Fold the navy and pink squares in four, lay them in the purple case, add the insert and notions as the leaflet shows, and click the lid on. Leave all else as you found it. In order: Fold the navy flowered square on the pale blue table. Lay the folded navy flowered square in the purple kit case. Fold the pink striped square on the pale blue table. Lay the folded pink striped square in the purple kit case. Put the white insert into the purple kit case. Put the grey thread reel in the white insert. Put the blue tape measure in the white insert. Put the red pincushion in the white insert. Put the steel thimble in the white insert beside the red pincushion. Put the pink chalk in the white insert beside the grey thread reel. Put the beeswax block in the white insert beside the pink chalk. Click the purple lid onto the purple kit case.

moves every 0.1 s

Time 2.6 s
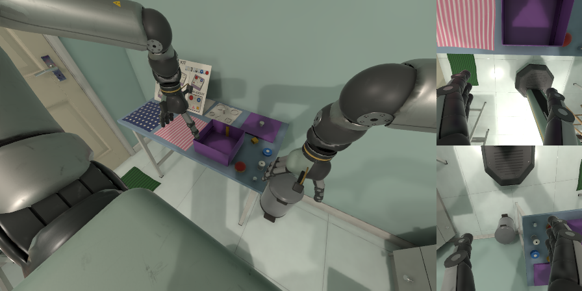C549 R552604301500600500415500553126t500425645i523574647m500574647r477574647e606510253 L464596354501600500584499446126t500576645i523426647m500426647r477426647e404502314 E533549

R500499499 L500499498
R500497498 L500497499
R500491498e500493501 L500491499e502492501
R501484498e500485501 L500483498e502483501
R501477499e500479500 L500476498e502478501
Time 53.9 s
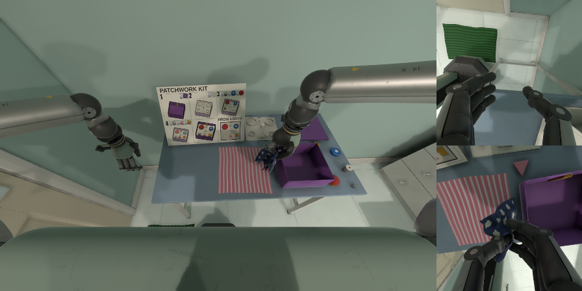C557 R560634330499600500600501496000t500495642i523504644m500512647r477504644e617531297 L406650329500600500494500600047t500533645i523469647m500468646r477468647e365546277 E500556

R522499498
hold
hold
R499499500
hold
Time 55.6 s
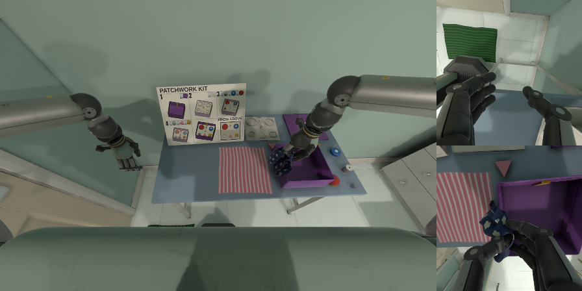C557 R576639330494600499600506506000t500495642i523504644m500512647r477504644e628536285 L406650329500600500494500600047t500533645i523469647m500468646r477468647e365546277 E500556

R527517500500500507500e518520478
R525518500500500507500e515520480
R523518499500500507500e512518482
R520518499500500507500e508517486
R520518500500500507500e507516488
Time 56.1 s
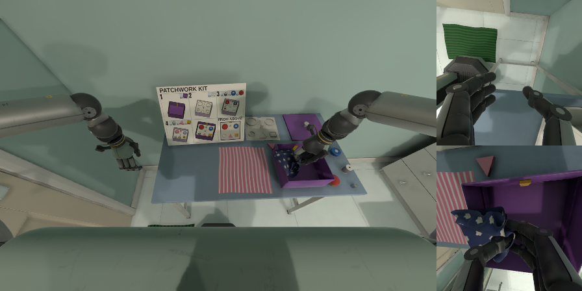C557 R589649331481598498598519506000t500495642i523504644m500512647r477504644e636546274 L406650329500600500494500600047t500533645i523469647m500468646r477468647e365546277 E500556

R520519499500500506500e506511491
R519518500500501506500
R517517500500501503500
R515516500500500499500
R514516499501500496500
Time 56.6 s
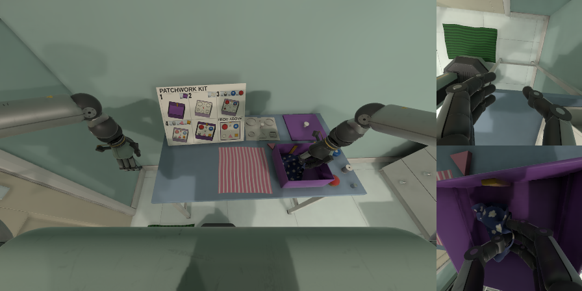C557 R598659332476597498597524505000t500496642i523504644m500512647r477504644e637551272 L406650329500600500494500600047t500533645i523469647m500468646r477468647e364546277 E500556

R513515499501500495500t500506498
R510510499501500493500t500501500i500503501m500495498r500503501
R508507500501500490500t500492502i500509502m500501499r500510502
R504503500500500493500t500486502i500513502m500505499r500514502
R502501499500500497500t500485503m500507500
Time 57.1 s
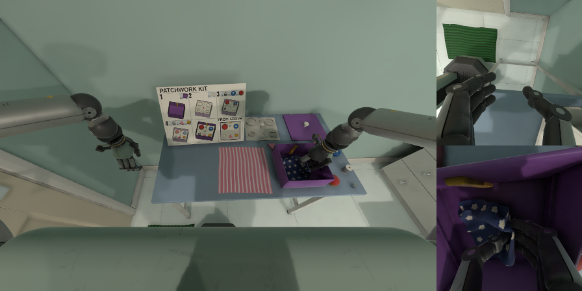C557 R603664332488599499599512505009t500488644i523514646m500514646r477514646e636552274 L406650329500600500494500600047t500533645i523469647m500468646r477468647e365546277 E500556

R501500499t500490502
R501501499500500499500t500495501m500503501
Rm500501500
R501500499500500499500i500501500
R501500499
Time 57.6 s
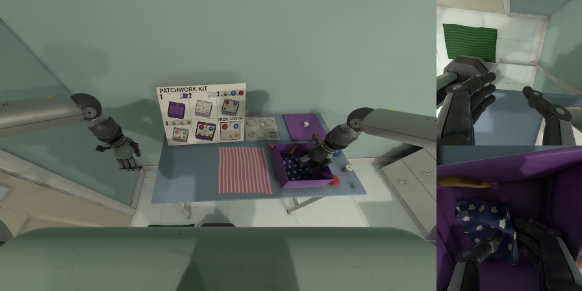C557 R604665332490599499599510505020t500481645i523518646m500518647r477518646e636552275 L406650329500600500494500600047t500533645i523469647m500468646r477468647e365546277 E500556

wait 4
R499499499
R498499499
hold
hold
hold
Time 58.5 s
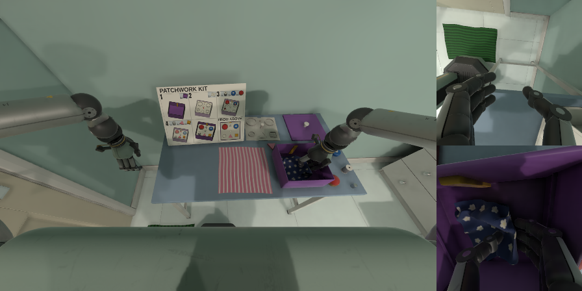C557 R603665332490599499599510505020t500480645i523518646m500518647r477518646e636552275 L406650329500600500494500600047t500533645i523469647m500468646r477468647e365546277 E500556

R489487499500510499500t500496500i500503500m500503500r500504500 L519499500t500502500i500498500m500499500r500499500
R476475499500521498500t500493500i500507500m500507500r500507500 L538499500
R469466500500527498500t500490500i500510500m500510500r500510500 L550499500500501500500i500499500
R465464499500530498500t500489500i500511500m500511500r500511500 L554499500r500499500
R462464499500532498500t500490500i500509500m500509500r500509500e492486515 L557499500500501500500e533499537
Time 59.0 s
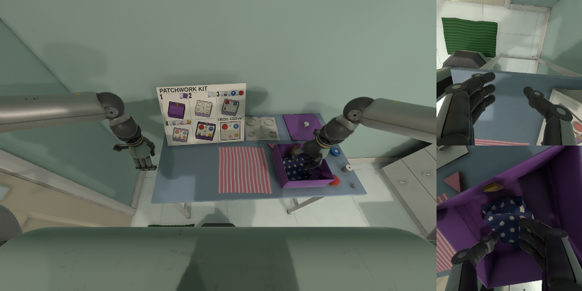C557 R591652332493600503595508469038t500472645i523527646m500527647r477527646e636549275 L426650329500600500495500600049t500534645i523467647m500468646r477468647e373546289 E500556

R461469499499533498500 L556499500500501500500e536499537
R462476500498533498500 L556499501e540499536
R465484500498532498500 L555499501500501499500e540501532
R466489500499532499500 L555499501e541502529
R465494499499532499500 L553501500500501500500e544504527
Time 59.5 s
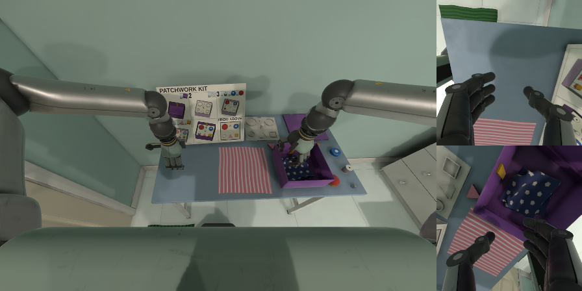C557 R571640331498600503560504420050t500465645i523533646m500533647r477533646e628543287 L457650330500600500496500600049t500534645i523467647m500468646r477467647e394546308 E500556

R464497499498532499500 L550502500500501500500e544506523
R465500499498532499500e473496529 L546504500e541507519
R468503500498533499500e473495527 L545506500500501499500e541507515
R473509499498530500500e476501522 L543506500
R480521499499519500500 L544506500501501500500
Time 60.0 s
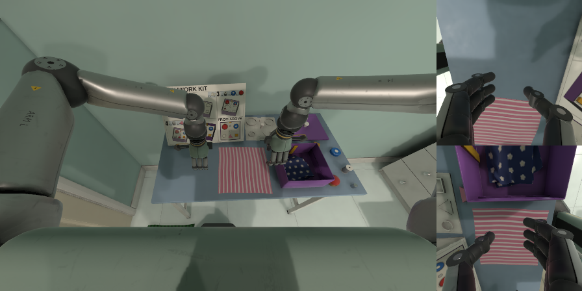C557 R554642331500600500506500400050t500465645i523533646m500533647r477533646e614541301 L483653330500600500498500600049t500534645i523467647m500468646r477467647e418549318 E500556

R488532499 L545507500501501500500
R495535499 L545506501
R499532499 L544507501500501499500
R500519499e499516502 L542506500
R499506498 L537505499500501500500
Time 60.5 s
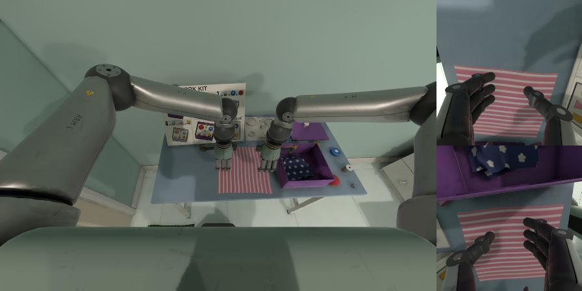C557 R550658331500600499500499400050t500465645i523533646m500533647r477533646e610551305 L507657331500600499500501600049t500534645i523467647m500468646r477467647e440554321 E500556

L522502499
L507500499
hold
hold
hold
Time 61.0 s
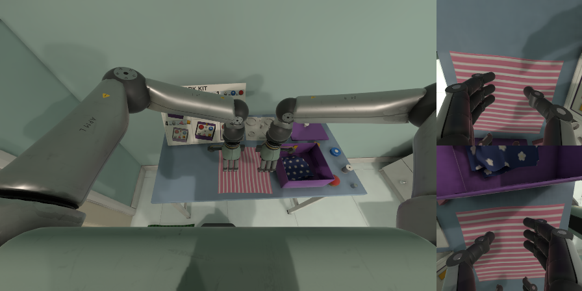C557 R550658331500600500500500400050t500465645i523533646m500533647r477533646e610551305 L513658331500600499500501600049t500534645i523467647m500468646r477467647e446555321 E500556

hold
L499500499
L498500499
hold
hold
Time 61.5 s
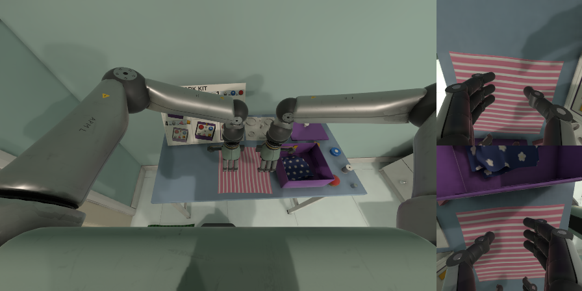C557 R550658331500600500500500400050t500465645i523533646m500533647r477533646e610551305 L512658331500600499500501600049t500534645i523467647m500468646r477467647e446556321 E500556

hold
R497507497499500500500 L496506495499500500500
R495515495498500500500 L494513492498500500500
R495518495498500500500 L494515492
R496515497499501500500 L496514496499500500500
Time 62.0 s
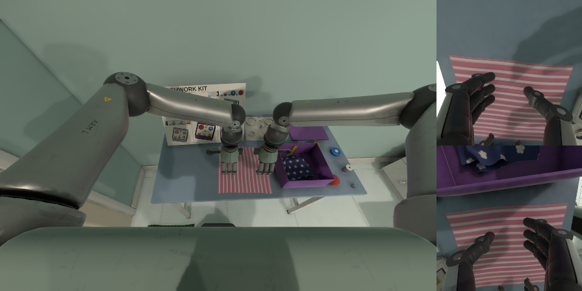C557 R549662330500600498500498400050t500465645i523533646m500533647r477533646e608555306 L511661329500600498500502600049t500534645i523467647m500468646r477467647e445559321 E500556

R498514497 L498514497
R499512498500500500500 L499513498
R499507499 L499507499
R499502499
hold
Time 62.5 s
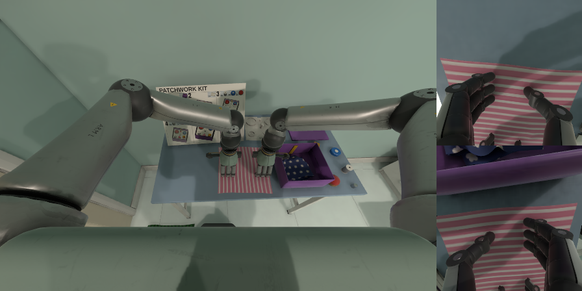C557 R548668329500600497499497400050t500465645i523533646m500533647r477533646e607558307 L510668328500600497500503600049t500534645i523467647m500468646r477467647e446562320 E500556

hold
L499500499
R500501499 L499501499
R499502499 L499502499
L499503499
hold
R500502499
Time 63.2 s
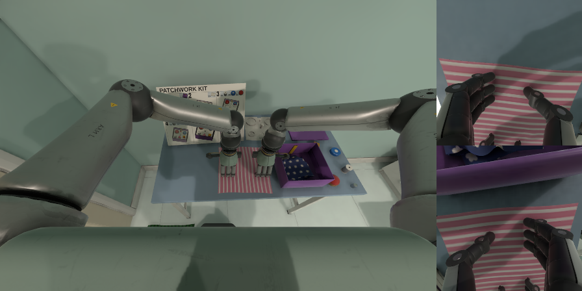C557 R548669330500600498499498400049t500466645i523533646m500533647r477533646e607558307 L510668329500600498500502600049t500534644i523467647m500468646r477467647e446562321 E500556

hold
Rt500499500 L499502498500501500500t500501501
hold
R499503498500500500500 L499503498500500500500t500501501
Rt500501500i500499500m500499500r500499500 Lt500499500i500501500r500501500
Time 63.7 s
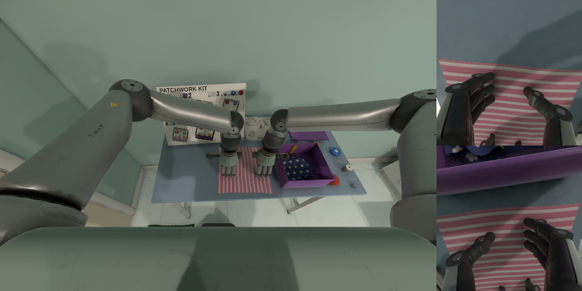C557 R548669330500600499499499400049t500466644i523533646m500533647r477533646e607558307 L511668329500600499501501600049t500534645i523467647m500468646r477467646e446562321 E500556

R500502498t500505500i500498500m500497500r500498500 L499502499t500495499i500503500m500502500r500503500
Rt500501500i500499500m500499500r500499500 Lt500493499i500504500m500503500r500504500
R499502498500500499500t500504500i500498500m500498500r500498500 L499502499500500500500m500503500
R499502498t500506500i500497500m500497500r500497500 Lt500495500m500503500r500503500
Rt500505500 Li500502500r500503500
